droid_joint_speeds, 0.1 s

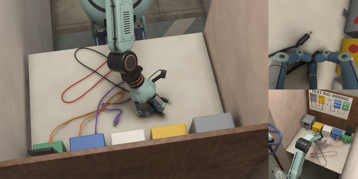R joints 5 19 100 47 38 -29, 566 61 7, 36 41 -84, 93 -26 28, 10, tips 0 -13 133, 11 7 132, -11 6 132. Torso joints 127. Base. Camera 1126 -98 1328, -44 6 -90, 16 99 -1

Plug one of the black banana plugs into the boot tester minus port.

[0.01, 0.00, -0.01, -0.02, 0.03, 0.03, 0.94, 0.000, -0.022, 0.002, 0.012, 0.004, -0.001, 0.011, -0.004, 0.000, 0.000, 0.000, 0.000, 0.00]
